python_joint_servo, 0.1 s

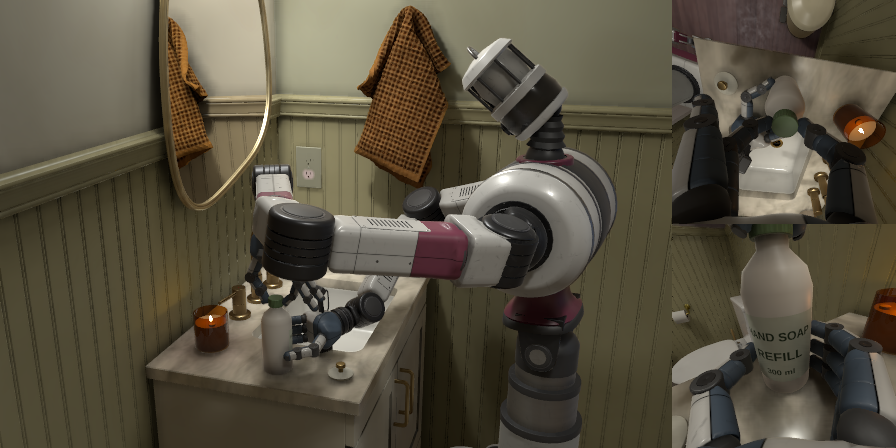R joints 80 4 61 86 -65 32 57, 507 253 189, 34 94 -7, 94 -34 0, 55, tips 0 -38 145, 23 35 147, 0 35 146, -23 35 146. L joints 109 53 82 107 -80 -91 -110, 508 259 305, 0 0 -100, 96 29 0, 24, tips 0 23 144, 23 -85 143, 0 -19 146, -23 -85 143. Torso joints 217. Camera -231 1289 851, 48 -82 -30, -86 -50 0
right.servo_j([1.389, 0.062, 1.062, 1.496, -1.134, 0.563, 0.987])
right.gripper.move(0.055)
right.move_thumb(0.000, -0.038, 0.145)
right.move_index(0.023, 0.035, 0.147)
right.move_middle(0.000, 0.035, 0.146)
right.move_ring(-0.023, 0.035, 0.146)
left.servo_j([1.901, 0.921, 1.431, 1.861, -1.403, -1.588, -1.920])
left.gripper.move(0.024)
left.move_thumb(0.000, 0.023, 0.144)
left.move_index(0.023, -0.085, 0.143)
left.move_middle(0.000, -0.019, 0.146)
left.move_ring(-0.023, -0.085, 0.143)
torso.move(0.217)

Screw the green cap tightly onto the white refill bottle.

right.servo_j([1.389, 0.061, 1.062, 1.496, -1.134, 0.561, 0.989])
right.gripper.move(0.040)
right.move_thumb(0.000, -0.020, 0.141)
right.move_index(0.023, 0.025, 0.145)
right.move_middle(0.000, 0.026, 0.145)
right.move_ring(-0.023, 0.026, 0.145)
left.servo_j([1.886, 0.924, 1.447, 1.864, -1.412, -1.595, -2.407])
left.gripper.move(0.010)
left.move_thumb(0.000, 0.009, 0.140)
left.move_index(0.023, -0.089, 0.140)
left.move_middle(0.000, 0.002, 0.138)
left.move_ring(-0.023, -0.089, 0.140)
